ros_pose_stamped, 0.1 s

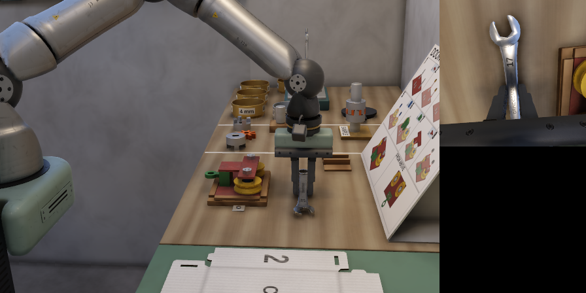R 216 -539 17, 0 0 -100, 1 100 0, 17. Camera -811 -531 459, 94 14 -32, 14 -99 -4
pose: {position: {x: 0.2160, y: -0.5387, z: 0.0174}, orientation: {x: -0.004, y: -1.000, z: -0.001, w: 0.002}}
gripper: {position: 0.0171}

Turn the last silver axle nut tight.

pose: {position: {x: 0.2161, y: -0.5387, z: 0.0514}, orientation: {x: -0.004, y: -1.000, z: 0.000, w: 0.002}}
gripper: {position: 0.0000}
